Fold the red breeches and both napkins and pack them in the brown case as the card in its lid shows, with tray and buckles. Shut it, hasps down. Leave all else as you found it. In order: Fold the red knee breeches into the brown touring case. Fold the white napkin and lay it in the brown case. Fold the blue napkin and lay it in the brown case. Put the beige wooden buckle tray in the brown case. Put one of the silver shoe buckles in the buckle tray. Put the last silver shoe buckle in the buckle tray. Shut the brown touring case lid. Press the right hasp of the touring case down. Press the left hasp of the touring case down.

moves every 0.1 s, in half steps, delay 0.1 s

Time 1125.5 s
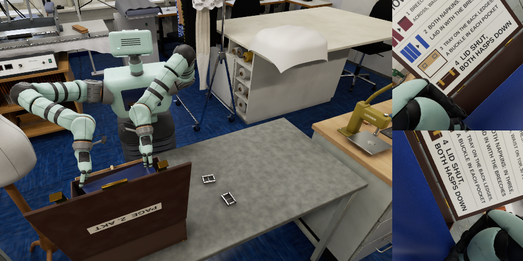C537 R395671400471593475541489410000t505545601i516524596m502549609e332615464 L448671420497599485462513592000t510461603i518461604m503458607e484593498

R507526481495498495500 L509526483494500497500
R507526481495498495500 L509526483494500499500
R507526481 L507528485494502499500e488522484
R507528483496500497500 L507526485494502497500e493524483
R507528485495500495500 L506528487494500497500e508534477
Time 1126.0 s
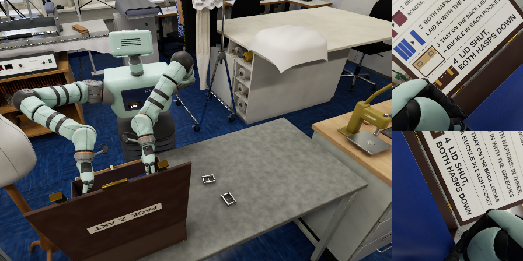C537 R397678394476593472542484411000t505545601i516524596m502549609e334620461 L450678414499598480463519591000t510461603i518461604m503458607e482598494

R507528485495498495500 L506528489494500499500e512538476
R506530487496498497500 L508530489e506534479
R504528488496500497500 L506528489496500499500
R504526490496500497500 L503526492
R501520492498498498500 L503522496496502499500
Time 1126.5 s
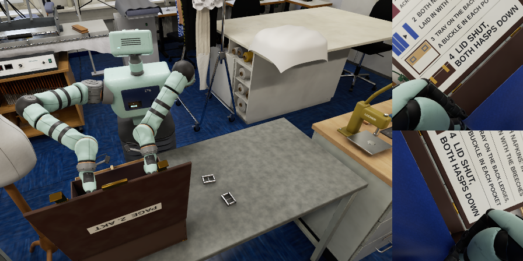C537 R399687390479592468543479412000t505545601i516524596m502549609e336625458 L452686410501597476462523590000t510461603i518461604m503458607e483605489

R501514494498500498500 L504516499e506522489
R502508498 L502510500e510522489
hold
R500500502500500500500
hold
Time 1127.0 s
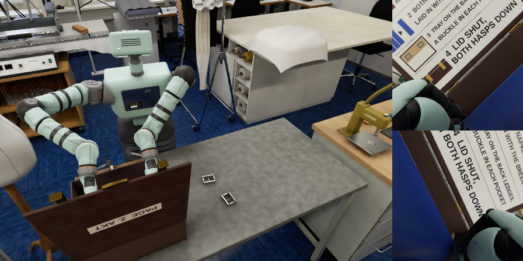C537 R400690388481592467543477413000t505545601i516524596m502549609e336628457 L453689408502597474463524590000t510461603i518461604m503458607e484609487

L499498504500500500500
L501498504
hold
hold
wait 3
R499498504504502503500 L501498506504500503500
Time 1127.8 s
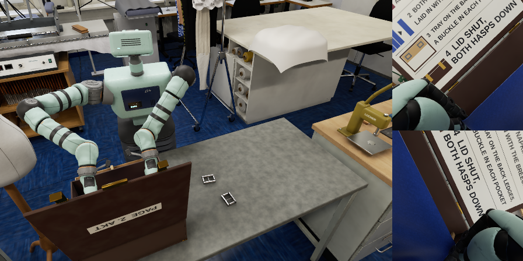C537 R400690388481592467543477413000t505545601i516524596m502549609e336628457 L453690409502597474463524590000t510461603i518461604m503458607e484609487

R499500506508502503500 L499500508508500503500
R499502508510504504500 L498502510511502506500
R496504510513506506500e519486493 L498504512515502507500
R498502514519508507500e522484491 L497504516519500507500
R497502518521508510500 L495504517523502510500
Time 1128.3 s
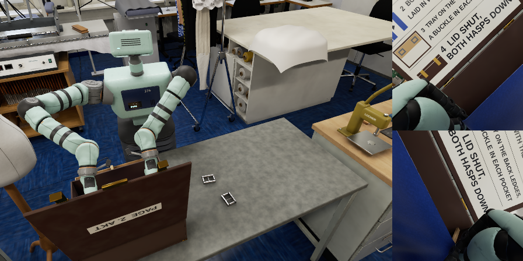C537 R399691390477594474541485410000t505545601i516524596m502549609e338626456 L452691410498598483462515591000t510461603i518461604m503458607e485610487

R495500519521508510500 L495502519523502510500
R495500519523508508500 L494500521523502510500
R495500519523508508500 L494500523525502510500
R494498521523508510500 L494500523525502510500
R492498523523508510500 L492498523525502510500
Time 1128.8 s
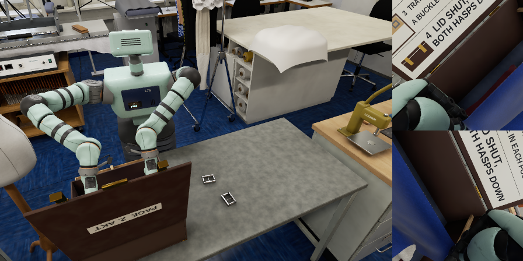C537 R397692395469595496535508406000t505545601i516524596m502549609e343623456 L450692416489599504463492593000t509460603i518461604m503458607e490612486

R492498523521508510500 L494498525523502510500
R492496523519508509500 L494498525521502510500
R492496521517506507500 L494498521519502509500
R495498517513504504500 L495498517515502507500
R496498512510504504500 L498496514510502504500
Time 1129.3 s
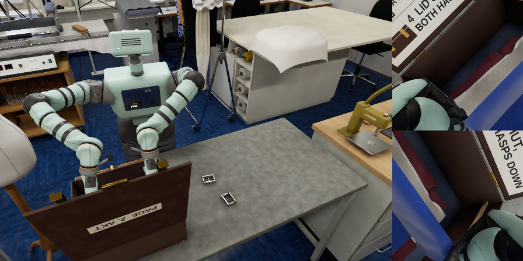C537 R395692401462591517527528408000t505545601i516524596m502548609e346621455 L447692422481595524466471589000t509460603i518461604m503458607e493615485

R497498508 L498496510
L501498506502500502500
hold
hold
L502496502
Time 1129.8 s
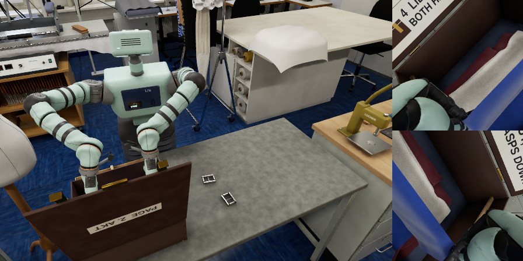C537 R394693403461589521525533409000t505545601i516523596m502548609e347621455 L447692423480594529468466588000t509460603i518461604m503458607e494616485

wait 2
R500496502
hold
R499496504 L501498508
R498498510502500500500 L498498512502500500500
R495498517504502501500 L497498518504500501500
R492498523506502501500 L496498524506500499500
R493502527506502501500 L495502528508502499500
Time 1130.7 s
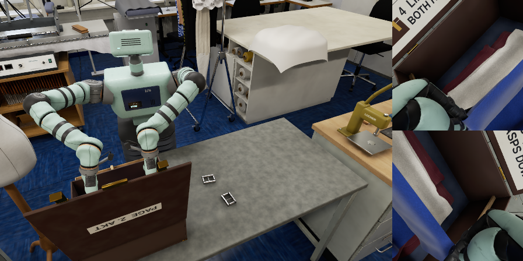C537 R393693405461589523524534409000t505545601i516523596m502548609e346621455 L446693425479593530468465588000t509460603i518461604m503458607e494616486

R493504529508502501500 L495504532510502500500
R493506529508502501500 L495506532510500500500
R493508527508504501500 L495508528510500502500
R496510526510504502500 L498510526510502500500
R496510524510502502500 L498512522510502500500
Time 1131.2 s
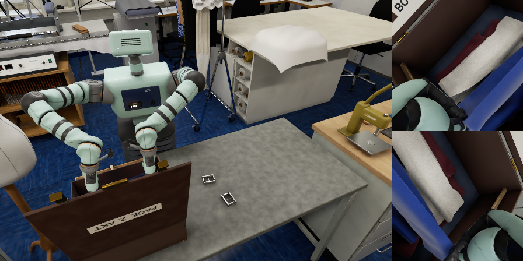C537 R391695412460587530522541411000t506545601i516523596m502548609e344620456 L444695433480590538468457585000t509460603i518461604m503458607e494616486

R496516522510502502500 L498516522512500500500
R497522520510502502500 L498522522512500500500
R497526520508502501500 L499526520510500500500
R497530518508504501500 L499528518510500500500e488520490
R498530514510504502500 L500530514510500500500
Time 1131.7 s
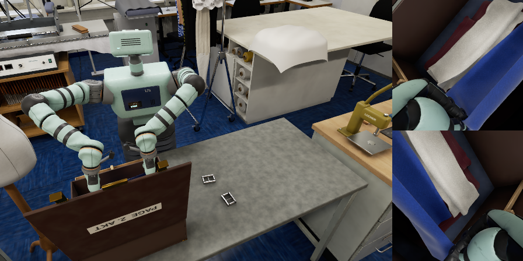C537 R390700418460583539520549415000t506545601i516523596m502548609e344622455 L443700438481586547468449580000t509460603i518461604m503458607e493619484

R498528512510502502500 L500530512510500500500
R501528508506502501500 L501528508508500499500
R502524502 L504524503504500499500
R503522496502500500500 L504522499502500498500
R506520491500500500500 L507520493500500498500
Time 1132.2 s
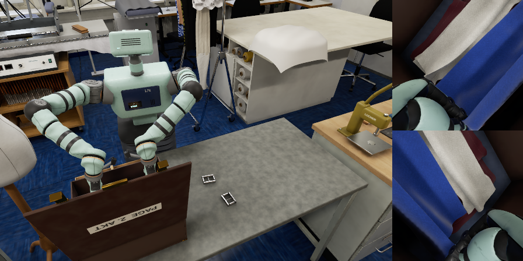C537 R390709420460580545517555418000t506545601i516523596m502548609e346627453 L443709440481582554468443576000t509460603i518461604m503458607e491625482

R509518485 L510518488
R510518479 L512518480
R510516477 L512518478498500498500
R510514477498500500500e524516492 L512514478
R509510481 L511510482
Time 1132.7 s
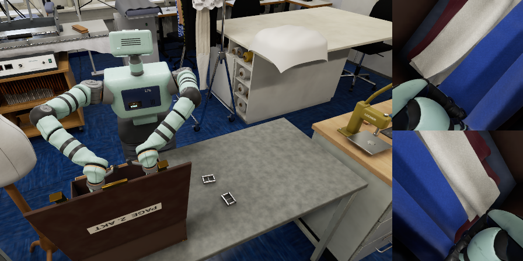C537 R392715415460579546517556419000t506545601i516523596m502548609e350632451 L445715435483582554467443575000t509460603i518461604m503458607e489631480

R506504487496500499500 L510504488
R505500493 L507500493
hold
R500498502 L502498502
hold
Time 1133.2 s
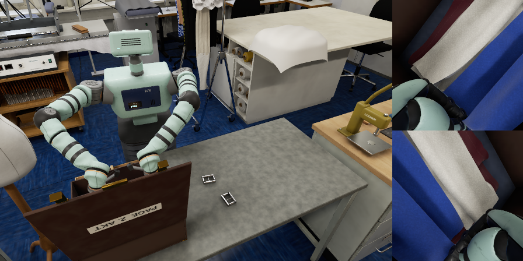C537 R394717411460580545518554418000t506545601i516523596m502548609e353634450 L446717432483582554467444576000t509460603i518461604m503458607e488635480

hold
L502498502
R502500498 L504500499498500500500
R503504492 L505504493
R506510489498498500500 L509510485
R509514485 L512514480498500500500
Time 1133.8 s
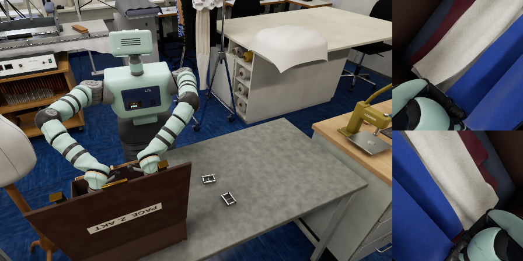C537 R394718410460580544518554418000t506545601i515523596m502548609e354635450 L447718430483583553466444576000t509460603i518461604m503458607e488636479

R507514483498500498500 L512514480
R507514483 L510512479496500499500
R506510487498500500500 L509510483
R505506493 L508506489
L505502497
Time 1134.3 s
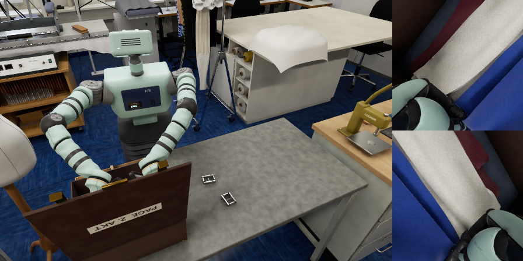C537 R396722405461581544519553418000t506545601i515523596m502548609e358640448 L449722424484584552466445577000t509460603i518461604m503458607e485643479

R502498500
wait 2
Ri499494496
Rt512528481
R499494504t510519488i500501500m502483490 L501496504t507476486i497516491m502511493
R499494506t508497499i502516506m501498496 L501494506t504498497i499497499m500496498
R499494508t506480503i503530509m500508497 L501494508t504515501i500484502m501485500
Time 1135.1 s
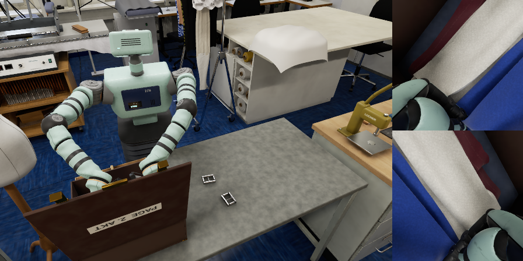C537 R396723404461581543519553417000t507546601i516526597m504550609e358640448 L450723423484584552466446577000t509460603i518461605m501458607e485644479

R499492508t505475504i503530508m499509498 L499494508t504519502i500484501m503491498
R501492506t505473504i501519504m500507497 L499494508t505520502i499483500m502489498
R501494506t503488501i499509500m500502498 L499494508t501510501i500493500m501495499
R501494508t501497500i499503500 L499494508t500502500i500498500m500497500
R501494508t500502500m500499500
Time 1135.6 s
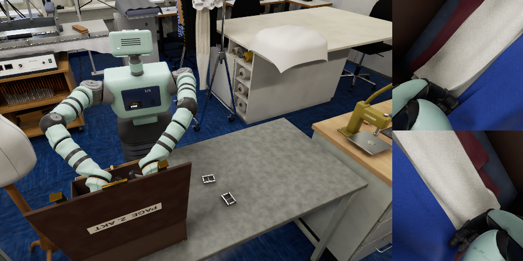C537 R396722406461581543519553417024t513520604i518556605m503557605e357639449 L449722425484584552466446577025t513480604i518442605m504443605e486642479

L501494506
hold
L502496502
hold
hold
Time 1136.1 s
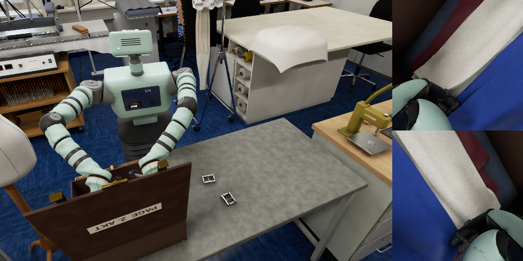C537 R396722406461581543519553417022t513522604i518557605m503557605e357639449 L449721425484584552466446577023t513478604i518443605m504443605e486641479

hold
hold
hold
R504494503 L503496505
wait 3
R502492502 L505496495
R502486500 L506494487
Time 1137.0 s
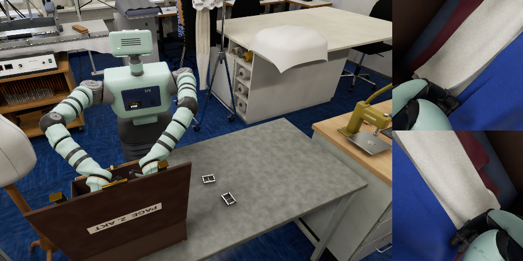C537 R396721406461581543519553417022t513522604i518557605m503557605e357639449 L449721425484584552466446577023t513478604i518443605m504443605e486641479

R503480496 L508492479
R503474496498498500500 L510488475
R503466496496498497500 L507478481498500500500
R502460498 L502468488494500501500
R502456500497500495500 L501458494491500503500
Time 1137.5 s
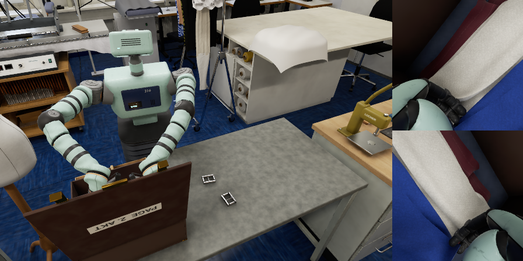C537 R397715405462582542520552417022t513522604i518557605m503556605e356636449 L451718419484584551466446577023t513478604i518443605m504443605e483645479

R502454500495498493500 L500450498491500503500e510466502
R502454500495498493500 L500448502491500503500e512460504
R500454502497500493500 L499450504491500503500e513464504
R499456504497500491500 L499452506491500503500e515466507
R500456502495498491500 L499454508491500503500
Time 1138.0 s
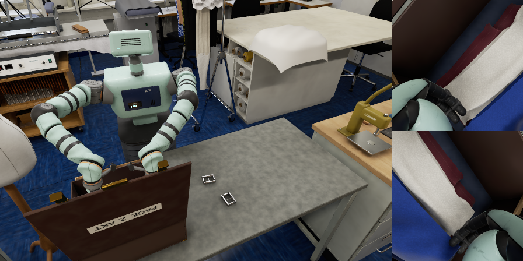C537 R397703404467586538524547415022t513522604i518557606m503556605e352630451 L450706417482588544467452582023t513478604i518443605m504443605e487634480

R499456504495498491500 L496452510492500501500
R497458504495500491500 L496452512492500501500
R497458504495500491500 L496454513492500501500
R499458504495498491500 L493456517494500501500
R497462506497498493500 L493458517494500501500
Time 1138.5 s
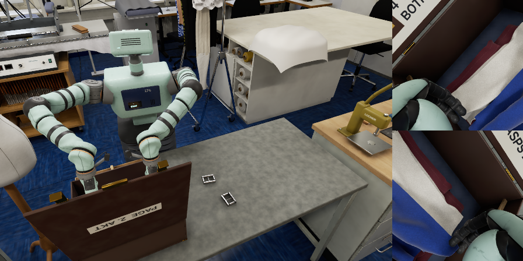C537 R397692404474591534529541413022t513522604i518557606m503557605e345625454 L449693419481591536468459585023t513478604i518443605m504443605e491623483

R497468506497500493500 L493464515494500501500
R499476504 L496472513496500501500
R499482504498500498500 L498480510
L501490506
L501494504500500500500
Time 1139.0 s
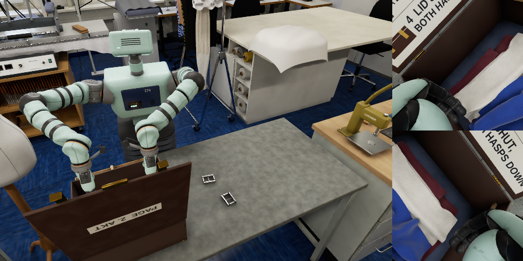C537 R396686405478592531531537413022t513522604i518557606m503556605e341622457 L447686422480592533468462587023t513478604i518443605m504443605e493616485

hold
hold
hold
L504514501506504499500t500501500i500499500m500498500
L507534497512508498500
L511554494519512497500
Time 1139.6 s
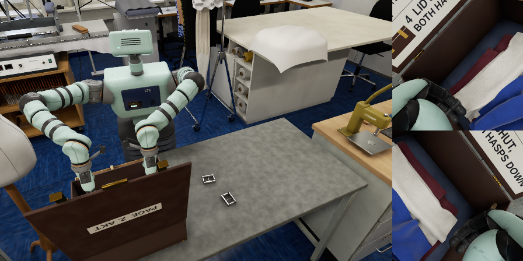C537 R396686405478592531531537413022t513522604i518557606m503556605e341622457 L447688422481592535469461587023t513478604i518443605m504443605e493617485

L514568490525516494500t500501500i500499500
L514574490529518495500
L512570492527518494500
L509556493521514495500
L508540499515510496500
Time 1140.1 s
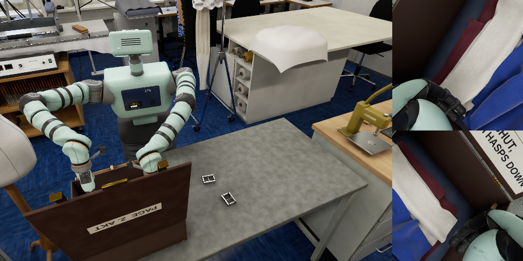C537 R396686404478592531531537413022t513522604i518557606m503556605e341622457 L451706419492581558479441578026t513480604i518441605m504441605e481640479

L507522507
hold
L505496509500500498500
L503496507500500500500
hold
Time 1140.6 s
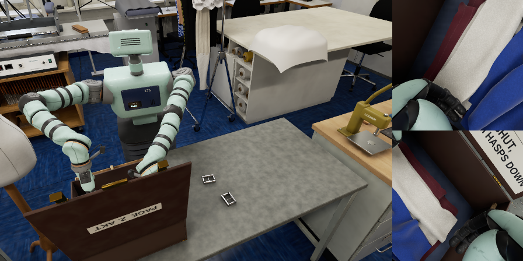C537 R396686405478592531531537413022t513522604i518557606m503556605e341622457 L452712419495576564482436575026t513480604i518441605m504441605e468652480

hold
hold
hold
L502504511e489512502
L500514512e479522507
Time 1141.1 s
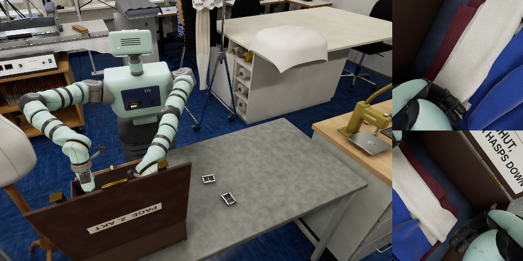C537 R396686405478592531531537413022t513522604i518557606m503556605e341622457 L452712419496577564482436575026t513480604i518441605m504441605e467653480

Re506498499 L498518514e494518501
L498518514e513508496
Le515502496
L502500511
R502496502 L503496509500500500500
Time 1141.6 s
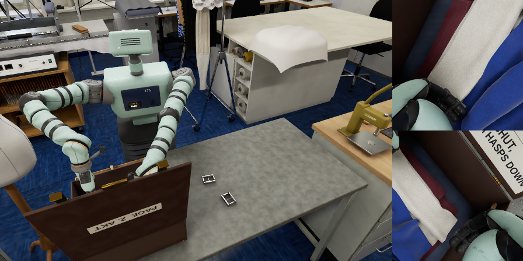C537 R396686405478592531531537413022t513522604i518557606m503556605e341621457 L451717420496576564482436575026t513480604i518441605m504441605e466656481

hold
hold
hold
L502502512t500497500i500503500m500502500e519494495
L500506514t500495500i500505500m500505500e530492493
L500506514i500505500
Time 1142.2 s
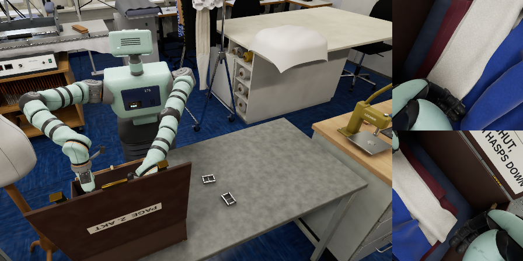C537 R396686404478592531531537413022t513522604i518557606m503556605e341621457 L451717420496576565482436574025t513479604i518442605m504442605e467655480

L500506512t500496500i500506500m500505500
L500504510t500496500i500506500m500505500
L498504512t500496500i500506500m500505500
Lt500496500i500506500m500505500
L501498508t500496500i500506500m500505500
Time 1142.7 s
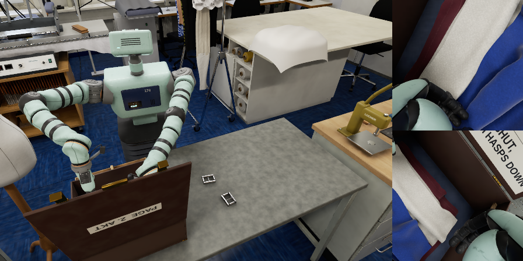C537 R396686404478592531531537413022t513522604i518557606m503556605e341621457 L450720422496576565482436574010t513473604i518451606m504450605e472654480

Lt500496500i500506499m500505500
Lt500496500i500507499m500505500
Lt500496500i500506499m500505500
Lt500495500m500505500
Lt500495500m500505500
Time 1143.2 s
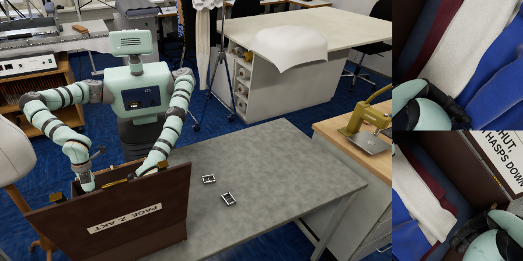C537 R396686404478592531531537413022t513522604i518557606m503556605e341621457 L450720422496576565482436574000t513468605i518458605m504457605e472654480

Lt500493499
Lt500492499
L503496507t501487496i499507497m500504498
Lt503475488i497515492m501508495
Lt506461479i495523486m502513492
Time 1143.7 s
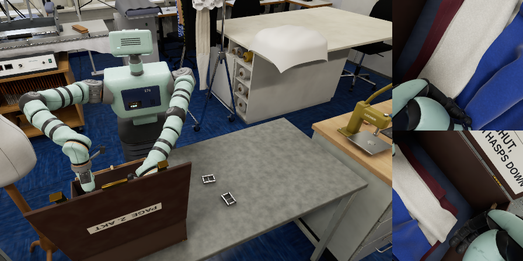C537 R396686404478592531531537413022t513522604i518557606m503556605e341621457 L450720422496576565482436574000t512466606i518460605m503461606e472654480

Lt507460476i495524485m502513492
Lt507465478m503513492
hold
hold
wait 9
L503490505496496499500t506471482i496520488m502510493
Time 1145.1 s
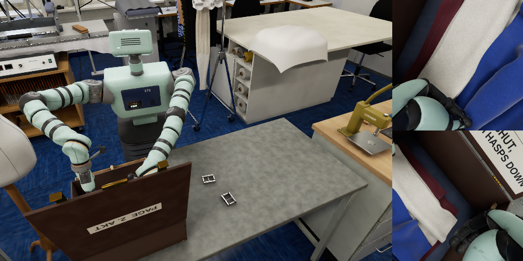C537 R396686404478592531531537413022t513522604i518557606m503556605e341621457 L450720422496576565482436574000t511457603i518463604m503462605e472654480

L504484503492492499500t504488493i498506496m500499498
L504484499494494499500t502513501i500488501m499485501
L505486497t502519501i501481501m500481500
L504490499t503522502i501482501m501483501
L504496501t502521502i501484502m501490500
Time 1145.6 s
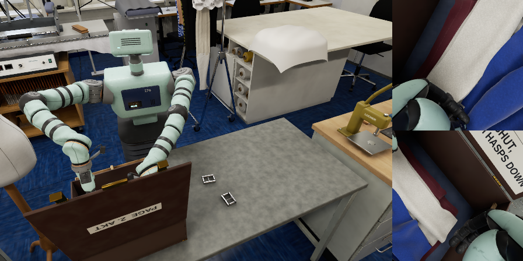C537 R396686405478592531531537413022t513522604i518557606m503556605e341621457 L450718420494579562478439576004t511466603i518451605m502448605e475651479

L504500503t501510501m501496500
L503502505i500498500
L503506507
L501510508
L500512510
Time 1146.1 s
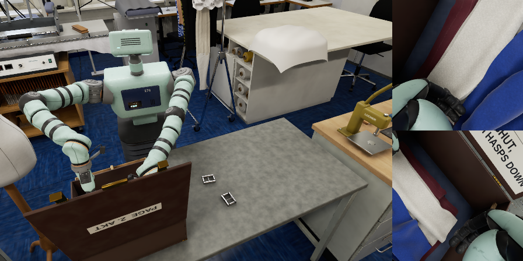C537 R396686404478592531531537413022t513522604i518557606m503556605e341621457 L451719419494578562478439576026t513480604i518441605m503441605e472654480

L500510510
L503504509
hold
hold
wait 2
L500498510
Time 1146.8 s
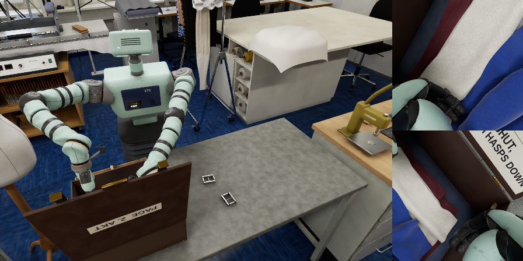C537 R396686404478592531531537413022t513522604i518557606m503556605e341621457 L450722420494579562478439576026t513480604i518441605m503441605e471655480

L500500514500502500500t500496500i500502500m500503500
L500498514t500494500i500505500m500505500
L502498514m500505500
L502500512t500495500i500505500m500505500
L503498509t500496500i500505500m500505500
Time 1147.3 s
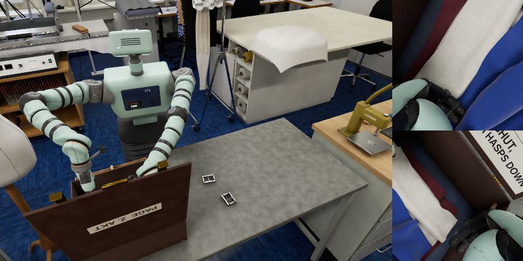C537 R396686404478592531531537413022t513522604i518557606m503556605e341621457 L450722421495578562479439576018t513476605i518445605m504446605e475653479

L501498508t500496500i500505500m500505500
Lt500496500i500505500m500505500
L501498506t499495500i500505500m500505500
Lt499495500i500505500m500505500
Lt500495500i500506500m500506500
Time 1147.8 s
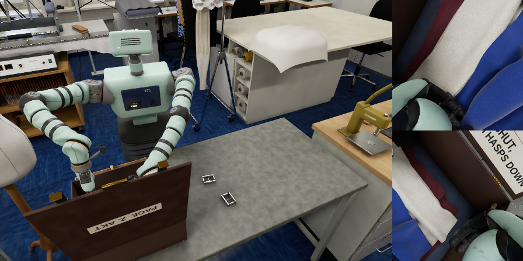C537 R396686404478592531531537413022t513522604i518557606m503556605e341621457 L450723422494578562479439576005t513470605i518452605m504453606e476653479

Lt500495500i500506500m500506500
Lt500494499i500507498m500506499
Lt500493499i500505498m500504499
Lt502480493i498512495m501508496
Lt504466484i497520490m501513493
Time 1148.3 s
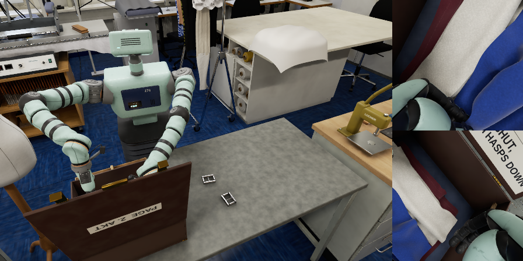C537 R396686404478592531531537413022t513522604i518557606m503556605e341621457 L450723422494578562479439576000t512470606i518458605m503457607e476653479

Lt507457474i497526484m502517490
hold
Lm501516490
hold
hold
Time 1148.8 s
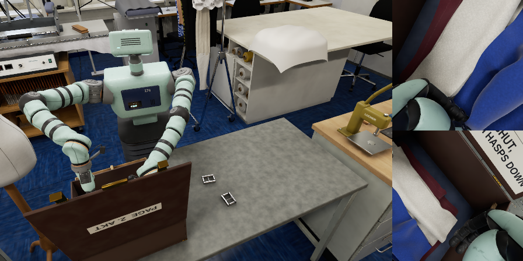C537 R396686404478592531531537413022t513522604i518557606m503556605e341621457 L450723422494578562479439576000t510468605i518461604m503458607e476653479

Li497522486
L503496507
L503496507
hold
hold
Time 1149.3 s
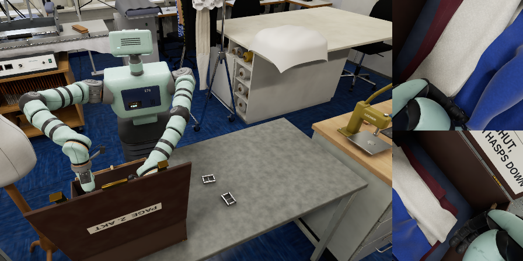C537 R396686404478592531531537413022t513522604i518557606m503556605e341621457 L450723422494578562479439576000t510467605i518461604m503459606e477653479

L503488509498498500500
L502480511496496497500
L504474513496496497500
L504470515494496497500
L501474518494494497500
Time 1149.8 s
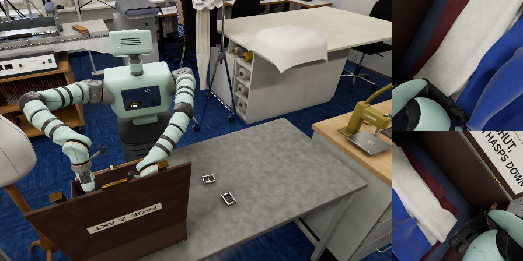C537 R396686404478592531531537413022t513522604i518557606m503556605e341621457 L450719424494580559476441577000t510467605i518461604m503459606e481648479

L501480520494492497500
L500488524494492497500
L499492528495494495500
L499492530495494495500
L501494533495494495500
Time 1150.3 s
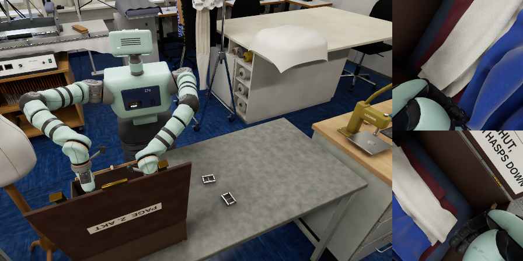C537 R396686404478592532531537413022t513522604i518557606m503556605e341621457 L450716429494584554469447579000t510466605i518462604m503459606e488639479

L499494530495494495500
L500496524496496497500
hold
L501496504500498500500
hold
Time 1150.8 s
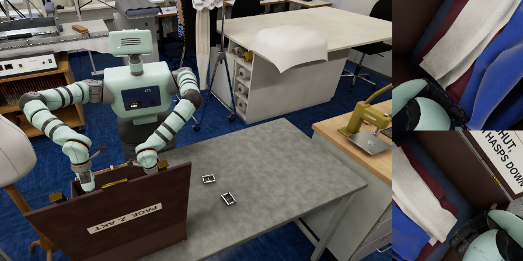C537 R396686405478592531531537413022t513522604i518557606m503556605e341621457 L449716435494586551464451579000t510466605i518462604m503459606e491633480

hold
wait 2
L500498502
L500498500
hold
hold
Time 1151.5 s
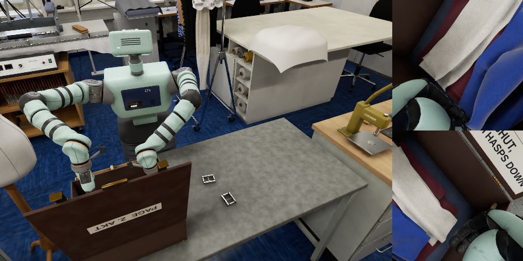C537 R396686404478592531531537413022t513522604i518557606m503556605e341621457 L449716434494586551464451579000t510466605i518462604m503459606e490633480

hold
L502492500496500499500
L501488496492500499500e492488501
L501482494486500498500e496484501
L502478490482500497500e499480504
L502474486478500496500
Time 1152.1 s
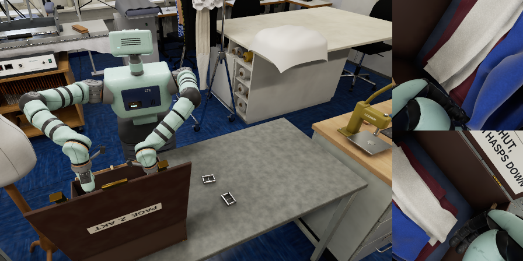C537 R396686404478592531531537413022t513522604i518557606m503556605e341621457 L449714433495589546463456582000t510466605i518462604m503459606e490630481

L503474482476500496500
L505476483476500496500
L503478482476500496500
L503480480475502494500
L503482480475502492500
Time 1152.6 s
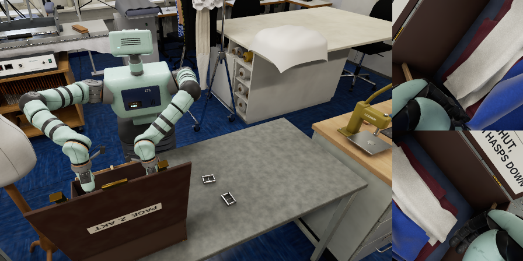C537 R396686404478592531531537413022t513522604i518557606m503556605e341621457 L450708427499597526462476589000t510467605i518462604m503459606e489623482

L503482480477502492500
L504486478477502492500
L503488480479502492500
L505490485481502495500
L504492488485500495500
